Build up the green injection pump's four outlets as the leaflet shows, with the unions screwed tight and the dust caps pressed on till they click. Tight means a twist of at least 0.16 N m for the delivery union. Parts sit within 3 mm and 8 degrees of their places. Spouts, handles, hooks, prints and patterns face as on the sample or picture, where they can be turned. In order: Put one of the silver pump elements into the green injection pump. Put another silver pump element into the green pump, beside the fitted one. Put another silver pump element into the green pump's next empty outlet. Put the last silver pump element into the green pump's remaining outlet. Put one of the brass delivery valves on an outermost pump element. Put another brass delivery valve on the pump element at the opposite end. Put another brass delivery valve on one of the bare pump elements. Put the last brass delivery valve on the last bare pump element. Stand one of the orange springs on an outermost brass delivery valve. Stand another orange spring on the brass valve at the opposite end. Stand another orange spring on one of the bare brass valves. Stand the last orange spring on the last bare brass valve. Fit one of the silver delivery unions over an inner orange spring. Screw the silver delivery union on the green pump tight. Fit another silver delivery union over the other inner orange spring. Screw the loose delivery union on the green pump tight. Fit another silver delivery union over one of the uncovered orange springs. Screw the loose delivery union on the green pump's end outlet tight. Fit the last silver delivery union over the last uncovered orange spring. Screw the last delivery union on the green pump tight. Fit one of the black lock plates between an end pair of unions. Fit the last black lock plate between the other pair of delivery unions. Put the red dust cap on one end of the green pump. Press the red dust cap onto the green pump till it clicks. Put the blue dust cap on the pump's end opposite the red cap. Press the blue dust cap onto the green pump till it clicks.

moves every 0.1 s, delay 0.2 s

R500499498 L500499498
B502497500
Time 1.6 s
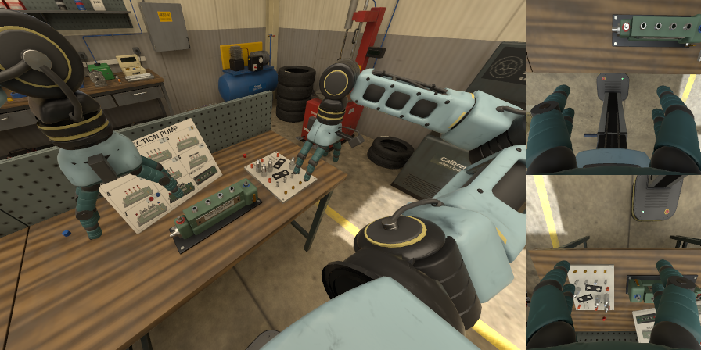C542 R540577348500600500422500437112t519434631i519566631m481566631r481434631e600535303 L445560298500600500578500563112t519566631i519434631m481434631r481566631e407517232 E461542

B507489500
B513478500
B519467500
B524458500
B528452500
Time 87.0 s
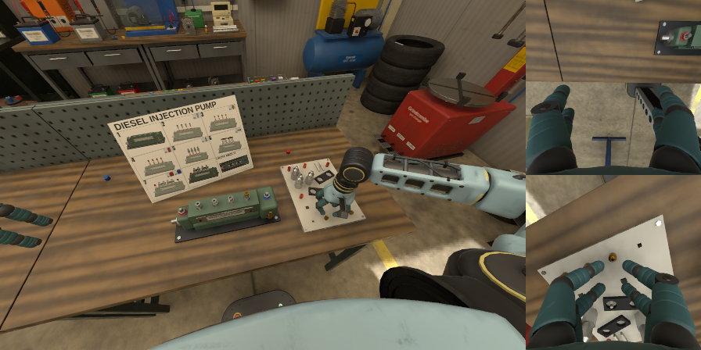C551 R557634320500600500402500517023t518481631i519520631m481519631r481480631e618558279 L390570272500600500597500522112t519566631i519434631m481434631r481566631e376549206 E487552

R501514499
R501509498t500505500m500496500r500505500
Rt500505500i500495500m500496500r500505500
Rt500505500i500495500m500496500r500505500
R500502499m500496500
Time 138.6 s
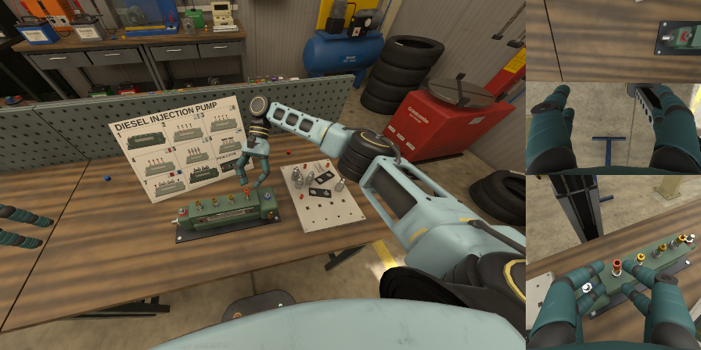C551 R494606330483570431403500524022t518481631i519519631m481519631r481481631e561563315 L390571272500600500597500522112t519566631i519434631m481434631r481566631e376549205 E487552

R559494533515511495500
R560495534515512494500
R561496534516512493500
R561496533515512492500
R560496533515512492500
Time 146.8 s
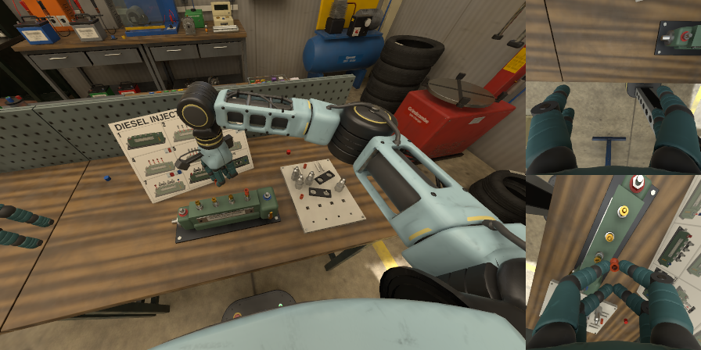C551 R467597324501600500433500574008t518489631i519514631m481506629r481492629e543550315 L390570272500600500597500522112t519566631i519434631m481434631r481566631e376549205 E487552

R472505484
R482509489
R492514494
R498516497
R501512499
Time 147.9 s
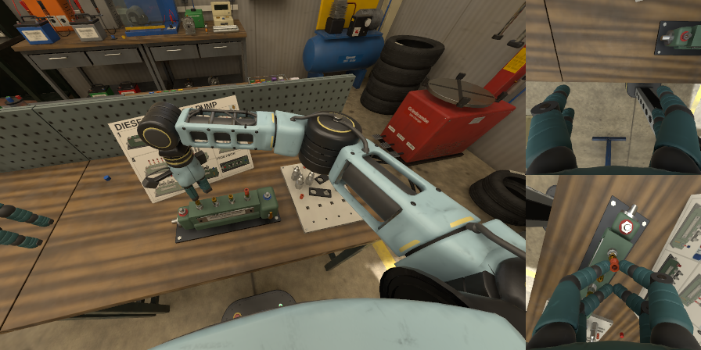C551 R455603318500600500433500574008t518489631i519514631m481506629r481492629e531552311 L390570272500600500597500522112t519566631i519434631m481434631r481566631e376549205 E487552

hold
hold
R503500499
hold
hold
R502499500
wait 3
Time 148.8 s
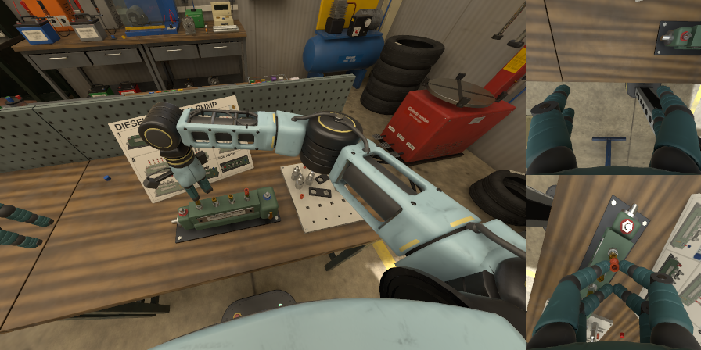C551 R455603318500600500433500574008t518489631i519514631m481506629r481492629e532552311 L390570272500600500597500522112t519566631i519434631m481434631r481566631e376549205 E487552

R502504498
R502509498
R502511499
R502509499
R502507499
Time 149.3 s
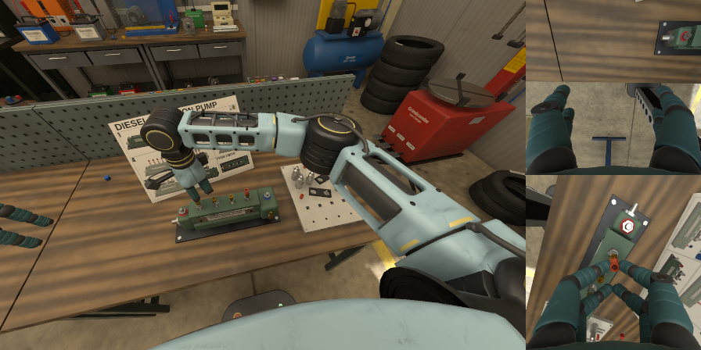C551 R455606318500600500433500574008t518489631i519514631m481506629r481492629e532553311 L390570272500600500597500522112t519566631i519434631m481434631r481566631e376549205 E487552

R502506499
R502505499
hold
hold
hold
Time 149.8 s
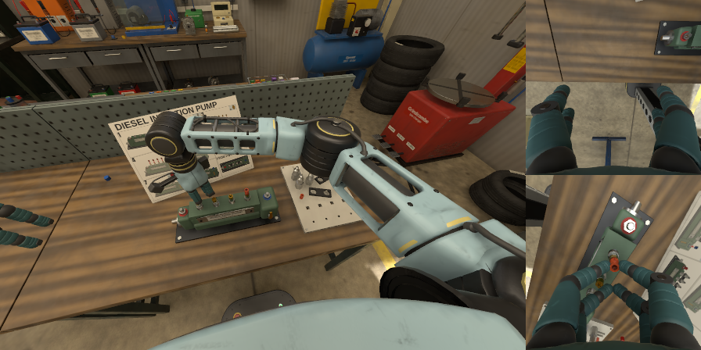C551 R455608318500600500433500574008t518489631i519514631m481506629r481492629e532555311 L390570272500600500597500522112t519566631i519434631m481434631r481566631e376549205 E487552

hold
R501499499t500503499i500494498m500499500r500501500
Rt500501500i500498500m500499500
Rt500499500i500501500m500501500r500499500
Rt500497500i500503500m500503500r500497500
Rt500495500i500505500m500506500r500494500
R501498499t500492500i500508500m500510501r500492501
R502491500i500504500m500509501r500493501
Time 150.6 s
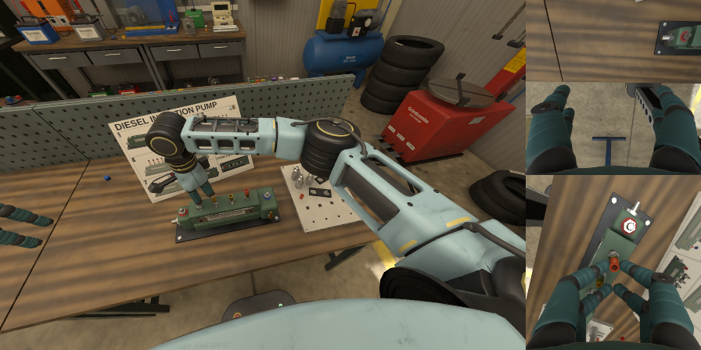C551 R455608317500600500433500574014t518486631i519517631m481509630r481489629e532555311 L390570272500600500597500522112t519566631i519434631m481434631r481566631e376549205 E487552

R503484500t500497500i500501500m500507501r500494501
R509482504500501500500m500504501r500496501
R516484508500502500500e512491505
R529489516500504500500i500499500e523492509
R540495522500506500500m500501500
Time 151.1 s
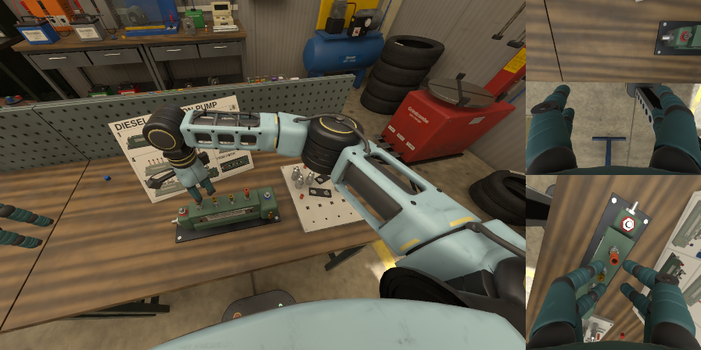C551 R457603319500600500433500575023t518481631i519520631m481518631r481481631e534553312 L390570272500600500597500522112t519566631i519434631m481434631r481566631e377549205 E487552

R551501528500508500500m500501500
R557505532500509500500
R560507534500509499500
R561508535499509499500
R561509535499509499500e549501499
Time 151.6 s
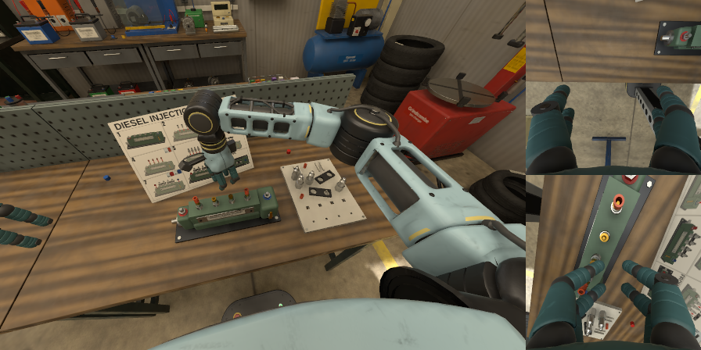C551 R477603331499600501442499581023t518481631i519520631m481519631r481481631e552552316 L390570272500600500597500522112t519566631i519434631m481434631r481566631e376549205 E487552

R561509535500510500500e546500497
R562509535500510500500
R562509535500510499500
R562508535500509499500
R561508535500509499500
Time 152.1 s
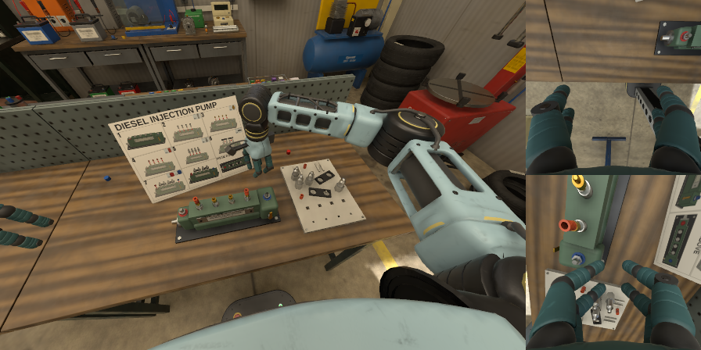C551 R501607346499600500453500588023t518481631i519520631m481519631r481481631e572554315 L390570272500600500597500522112t519566631i519434631m481434631r481566631e376550205 E487552

R561508535501509500500
R561509535501510500500
R561509535501510500500
R560509534500509499500e517500492
R558511533500509499500e512500494
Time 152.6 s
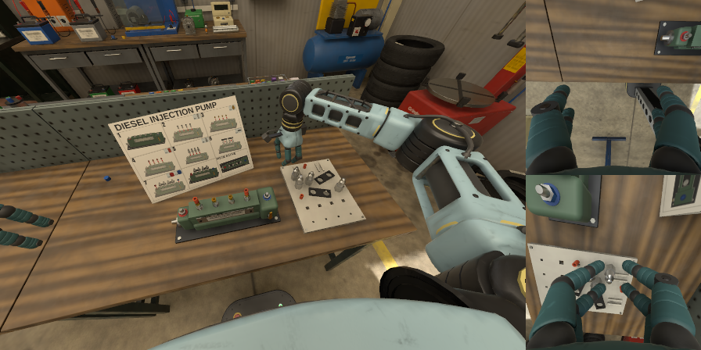C551 R526611361499600500466500594023t518481631i519520631m481519631r481481631e585556311 L390570272500600500597500522112t519566631i519434631m481434631r481566631e376550205 E487552

R553514530500508499500e508502495
R544521525501507500500e503505499
R535528519501505500500
R524534513501504500500
R515536508
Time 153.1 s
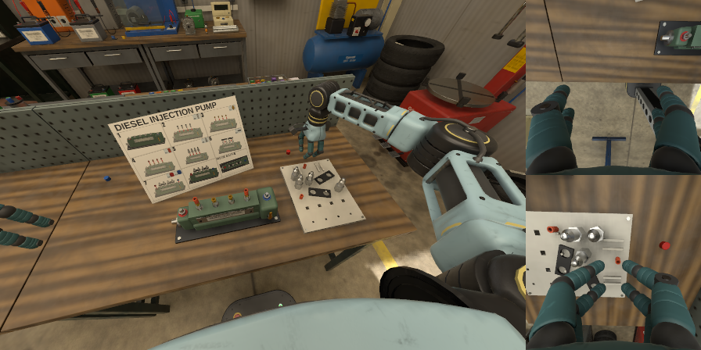C551 R547618373499600499476500597023t518481631i519520631m481519631r481481631e588557309 L390570272500600500597500522112t519566631i519434631m481434631r481566631e376549205 E487552

R507531504
R503525501
R501515499
hold
R501502498
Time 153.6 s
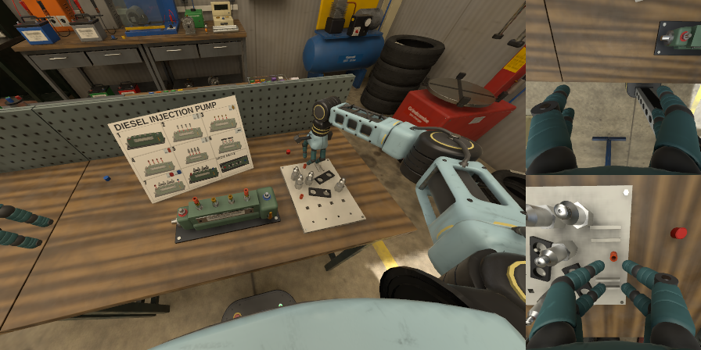C551 R550630375500600500478500598023t518481631i519520631m481519631r481481631e586562309 L390570272500600500597500522112t519566631i519434631m481434631r481566631e376549205 E487552

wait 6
R500499499
hold
hold
R500507500
R500514500
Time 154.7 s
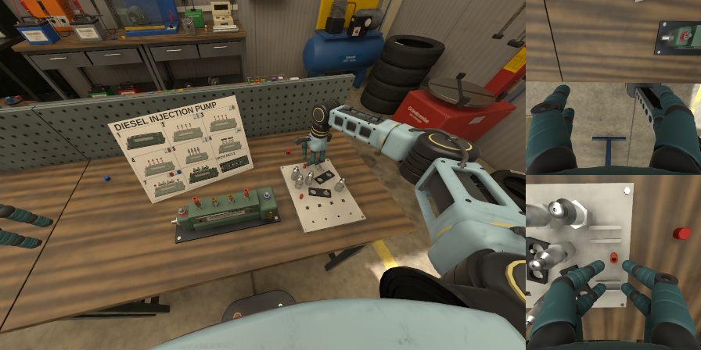C551 R550631375500600500478500598023t518481631i519520631m481519631r481481631e587562309 L390570272500600500597500522112t519566631i519434631m481434631r481566631e376549205 E487552

R500517500
R500516500t500506499i500495500m500495500r500504500
R501511500
R500507499t500506500i500495500m500495500r500504500
R500503499t500504500i500495500m500495500r500504500
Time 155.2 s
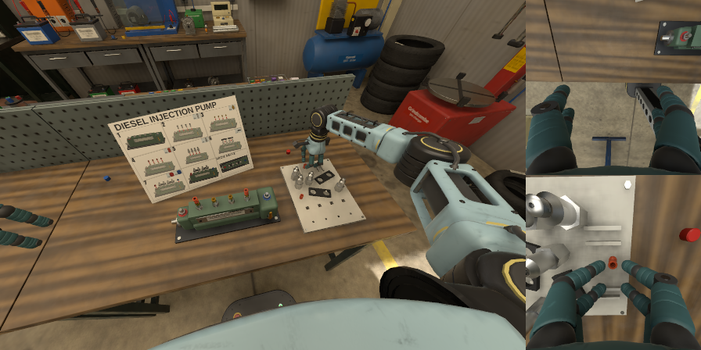C551 R550637376500600500478500598016t518485631i519517631m481516631r481483631e585564309 L390570272500600500597500522112t519566631i519434631m481434631r481566631e376549205 E487552

Ri500495500m500496500r500504500
Rt500501500i500499500m500499500r500501500
Rt500504499i500494498m500495498r500504499
Rt500505498i500494497r500504498
Rt500506498i500492497m500494498r500505498
hold
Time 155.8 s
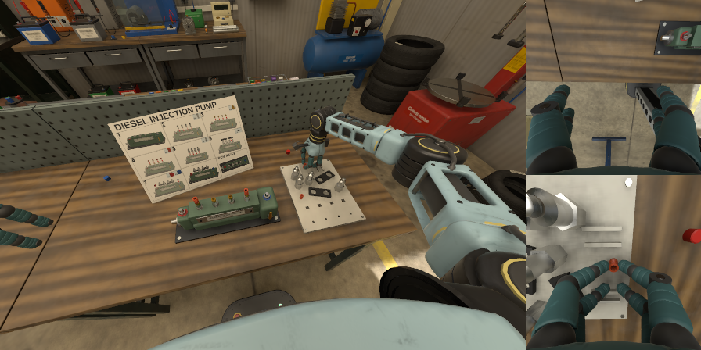C551 R550638376500600500478500598009t518488631i519514631m481510630r481488630e584565309 L390570272500600500597500522112t519566631i519434631m481434631r481566631e376549205 E487552

hold
hold
R501498499
R501490499
R500480498
R496467496
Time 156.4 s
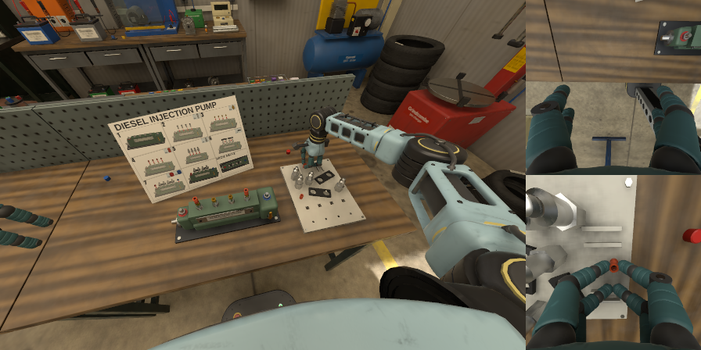C551 R550638376500600500478500598008t518489631i519513631m481506629r481491629e585565309 L390570272500600500597500522112t519566631i519434631m481434631r481566631e376549205 E487552

R491459492
R483454487500499500500e506480501
R474455481500497499500
R466459475499496499500
R459465470499496500500
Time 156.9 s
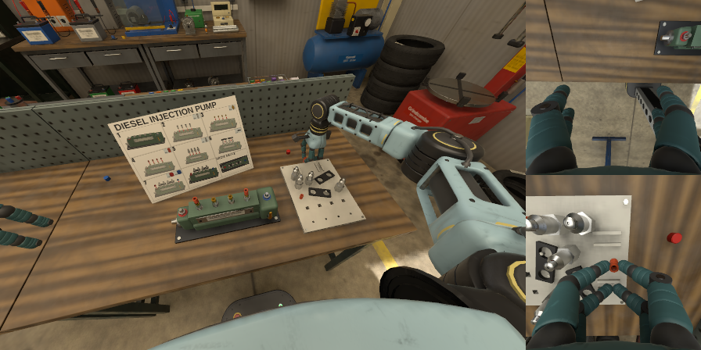C551 R546623373500600501478499597008t518489631i519513631m481506629r481491629e588558309 L390570272500600500597500522112t519566631i519434631m481434631r481566631e376549205 E487552

R454470467499496500500
R450476465499496500500
R447480463500495500500
R446483462500495501500e480495509
R445485461499495501500e476493510
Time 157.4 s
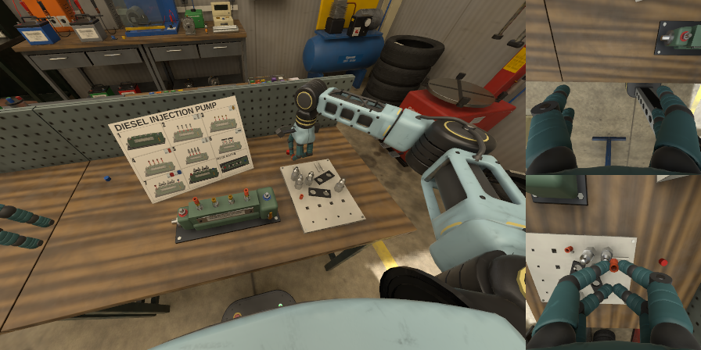C551 R528610361501600500472500596008t518489631i519513631m481506629r481491629e585555311 L390571272500600500597500522112t519566631i519434631m481434631r481566631e376550205 E487552

R445486460499495500500
R445486461499495500500
R446486461500495500500
R446486461500495501500
R447487462500495501500
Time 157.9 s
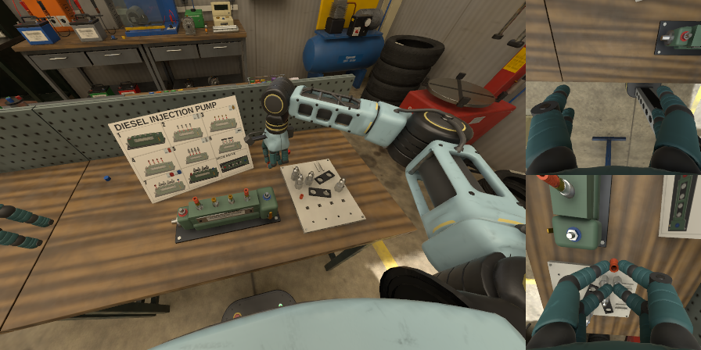C551 R505604345501600500465500594008t518489631i519513631m481506629r481491629e574552315 L390570272500600500597500522112t519566631i519434631m481434631r481566631e376549205 E487552

R448488463499495501500
R450489464500495501500
R453491466500495501500e457493501
R456493468500496500500
R462497472500496500500
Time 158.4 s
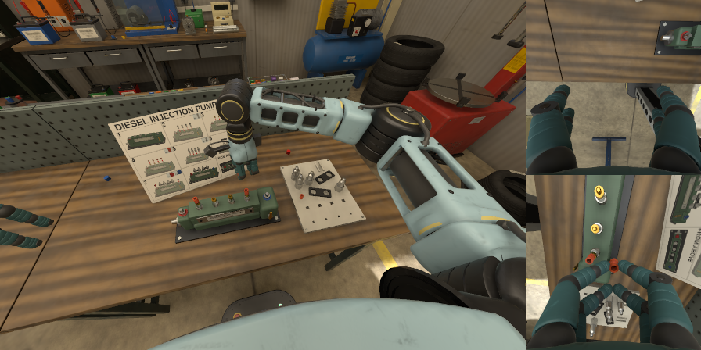C551 R483599330500600500458500591008t518489631i519513631m481506629r481491629e556551317 L390570272500600500597500522112t519566631i519434631m481434631r481566631e376549205 E487552

R468500476
R478505483500498501500
R487509489
R494513494
R498515497
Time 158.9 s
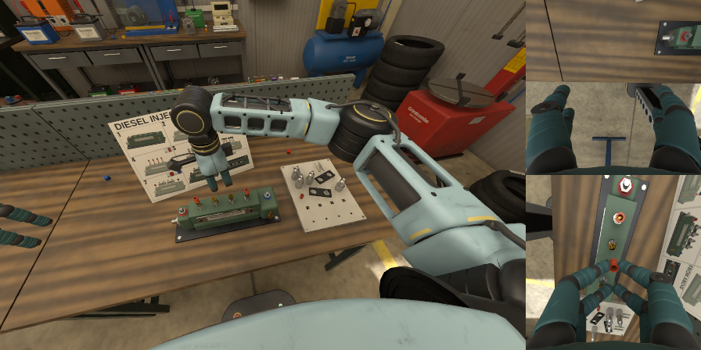C551 R469598320501600500455500589008t518489631i519513631m481506629r481491629e545550315 L390570272500600500597500522112t519566631i519434631m481434631r481566631e376549206 E487552

R501512498
hold
hold
R501500499
hold
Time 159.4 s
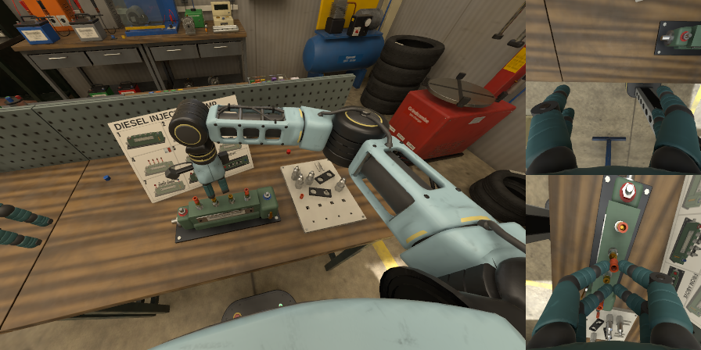C551 R468603319500600500454500589008t518489631i519513631m481506629r481491629e544552315 L390570272500600500597500522112t519566631i519434631m481434631r481566631e376549205 E487552

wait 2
R501504499
R501508498
R501510498
R501509498
R501508499
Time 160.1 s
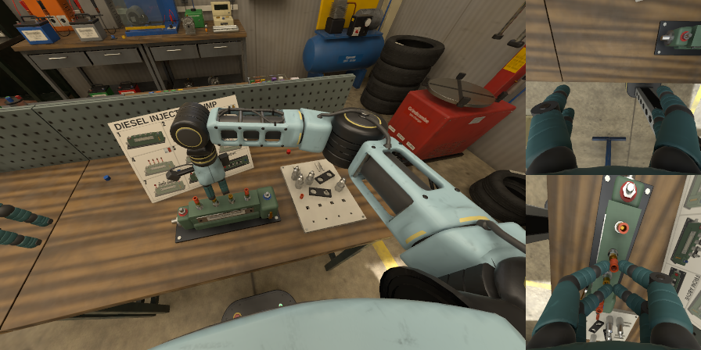C551 R467605319500600500454500589008t518489631i519513631m481506629r481491629e544553315 L390570272500600500597500522112t519566631i519434631m481434631r481566631e376549205 E487552

R501507499
hold
hold
hold
hold
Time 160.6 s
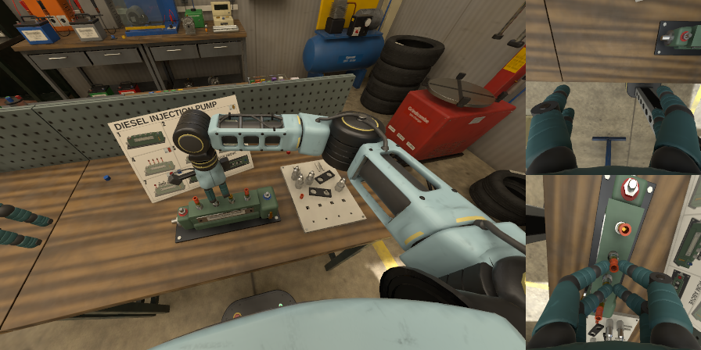C551 R467608319500600500454500589008t518489631i519513631m481506629r481491629e544555315 L390570272500600500597500522112t519566631i519434631m481434631r481566631e376549205 E487552

hold
R502500500
hold
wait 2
Rt500502500i500496499
Rt500499500i500499500m500501500r500501500
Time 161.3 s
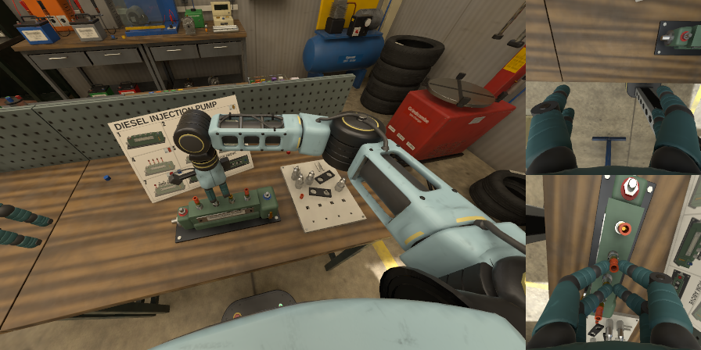C551 R467608319500600500454500589009t518488631i519514631m481506629r481491629e544555315 L390570272500600500597500522112t519566631i519434631m481434631r481566631e376549206 E487552

Rt500498500i500502500m500502500r500498500
Rt500496500i500504500m500505500r500495500
Rt500493500i500507500m500509501r500492501
R501498499m500509502r500492502
R501491499500499500500i500503500m500508502
R503484499500498500500m500505501r500496501
R507481502500492500500
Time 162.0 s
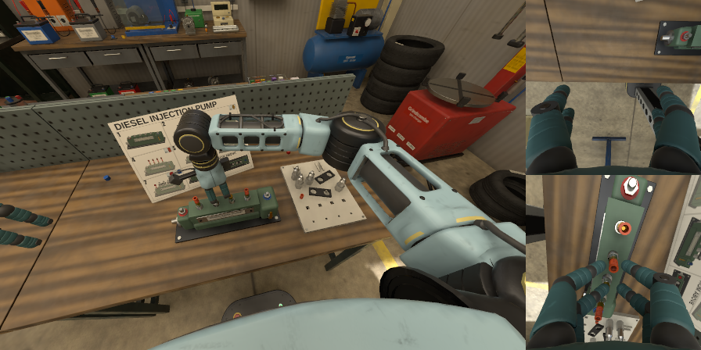C551 R467608319500600500454500589023t518481631i519520632m481515630r481484630e544554315 L390570272500600500597500522112t519566631i519434631m481434631r481566631e376549205 E487552

R513482505500483500500m500502500r500498500
R520485509500471500500e517491503
R527489512500460500500e524492504
R532493513500453500500e528494503 Le500498500
R533497514500450500500
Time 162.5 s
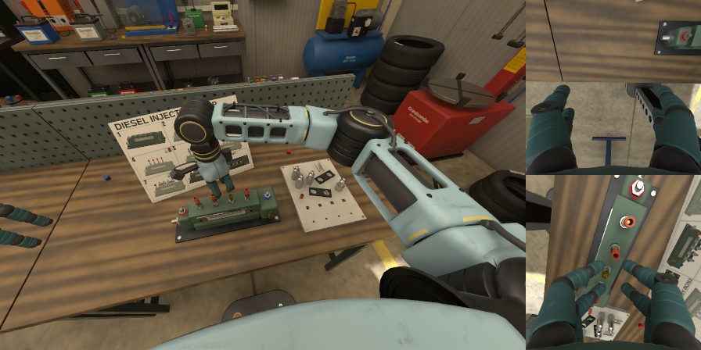C551 R472601321500600500435500576024t518480631i519520632m481519631r481481631e549551316 L390570272500600500597500522112t519566631i519434631m481434631r481566631e376549205 E487552

R533498513500448500500
R533500512500448500500
R533499510500447500500
R532499509500447499500
R532500508500447499500e527498497
